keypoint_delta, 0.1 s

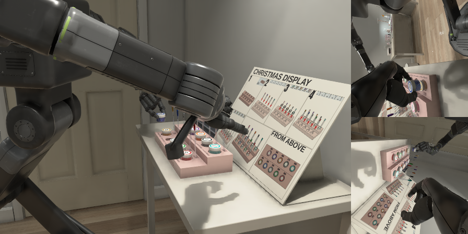R 126 190 613, 77 50 40, -46 0 89, 25, tips 15 19 125, 15 74 126, 6 44 74, -10 41 66, -21 39 60. L -58 270 1031, 54 76 -35, 55 0 84, 17, tips 15 -24 124, 15 -68 125, 7 -44 63, -10 -42 56, -22 -41 51. Base. Camera 367, 0 26 96, 100 0 0

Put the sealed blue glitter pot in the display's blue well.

R500500500498500504502500496t500500500m500500499r500500500l501500499 L509501448496499500515499523t501488497i501512497m500500500r499498499l500500500 B500500500
